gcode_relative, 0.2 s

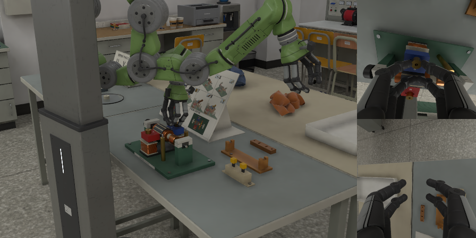R 374 -614 1122, 25 -35 -90, -94 15 -32, 41, tips 19 -29 147, 18 29 147, -18 29 147, -18 -29 147. L 224 -147 917, -15 1 -99, -6 -100 0, 15, tips 19 15 147, 18 -16 146, -18 -5 143, -18 7 143. Base. Camera -820 -1282 1488, 65 68 -34, 72 -69 -2

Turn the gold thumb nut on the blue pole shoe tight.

T1 G91 G1 X0.0 Y0.0 Z0.0 A0.0 B0.0 C0.0 S41.6
T2 G91 G1 X2.7 Y7.9 Z0.0 A0.4 B-0.1 C-25.3 S1.5
T2 M100 (thumb) 0.8 14.1 6.0
T2 M100 (index) -1.0 -17.0 8.0
T2 M100 (middle) 0.0 -9.0 4.0
T2 M100 (ring) 0.0 10.8 4.7
